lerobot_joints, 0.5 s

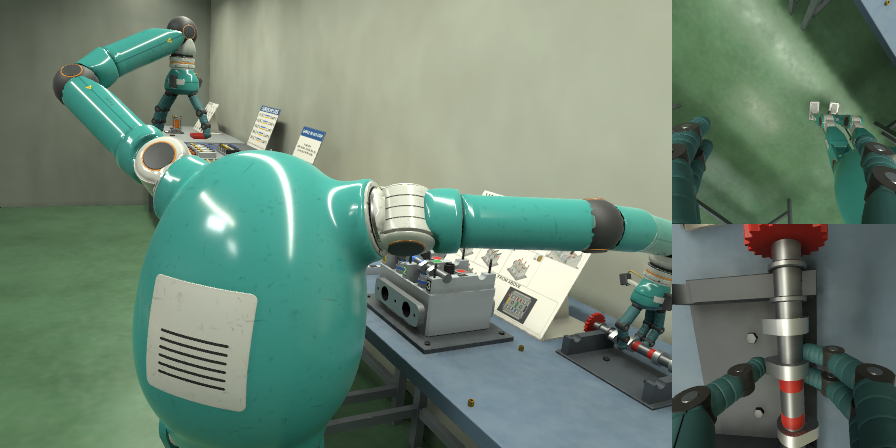R joints 62 86 -73 43 117 -82 13, 396 -669 909, 0 16 -99, 71 -70 -12, 29, tips 0 -24 145, 12 22 146, -12 22 146. L joints 147 100 -106 95 -62 115 -65, 337 429 1256, 0 0 -100, 0 -100 0, 126, tips 0 75 145, 12 -74 147, -12 -74 147. Torso joints 482. Base. Camera -881 -451 1400, 91 33 -24, 36 -93 7
{"right_j1.pos": 61.8, "right_j2.pos": 86.0, "right_j3.pos": -72.9, "right_j4.pos": 43.3, "right_j5.pos": 117.4, "right_j6.pos": -82.4, "right_j7.pos": 13.5, "right_grip.pos": 23, "right_thumb_x.pos": 0.0, "right_thumb_y.pos": -23.6, "right_thumb_z.pos": 144.7, "right_index_x.pos": 11.5, "right_index_y.pos": 22.4, "right_index_z.pos": 146.1, "right_middle_x.pos": -11.5, "right_middle_y.pos": 22.1, "right_middle_z.pos": 146.2, "left_j1.pos": 146.9, "left_j2.pos": 99.7, "left_j3.pos": -106.2, "left_j4.pos": 94.6, "left_j5.pos": -62.2, "left_j6.pos": 115.5, "left_j7.pos": -64.8, "left_grip.pos": 100, "left_thumb_x.pos": 0.0, "left_thumb_y.pos": 75.1, "left_thumb_z.pos": 145.4, "left_index_x.pos": 11.5, "left_index_y.pos": -74.1, "left_index_z.pos": 146.5, "left_middle_x.pos": -11.5, "left_middle_y.pos": -74.1, "left_middle_z.pos": 146.5, "t1.pos": 482.3, "forward.pos": 0.0, "left.pos": 0.0, "turn_left.pos": 0.0}

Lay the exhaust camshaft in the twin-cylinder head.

{"right_j1.pos": 63.7, "right_j2.pos": 88.2, "right_j3.pos": -72.2, "right_j4.pos": 45.4, "right_j5.pos": 116.3, "right_j6.pos": -84.5, "right_j7.pos": 14.9, "right_grip.pos": 11, "right_thumb_x.pos": 0.0, "right_thumb_y.pos": 2.3, "right_thumb_z.pos": 133.7, "right_index_x.pos": 11.5, "right_index_y.pos": 2.1, "right_index_z.pos": 138.8, "right_middle_x.pos": -11.5, "right_middle_y.pos": 1.3, "right_middle_z.pos": 138.4, "left_j1.pos": 146.8, "left_j2.pos": 99.9, "left_j3.pos": -106.3, "left_j4.pos": 94.6, "left_j5.pos": -62.4, "left_j6.pos": 115.5, "left_j7.pos": -65.1, "left_grip.pos": 100, "left_thumb_x.pos": 0.0, "left_thumb_y.pos": 75.1, "left_thumb_z.pos": 145.4, "left_index_x.pos": 11.5, "left_index_y.pos": -74.1, "left_index_z.pos": 146.5, "left_middle_x.pos": -11.5, "left_middle_y.pos": -74.1, "left_middle_z.pos": 146.5, "t1.pos": 482.6, "forward.pos": 0.1, "left.pos": 0.0, "turn_left.pos": 0.0}
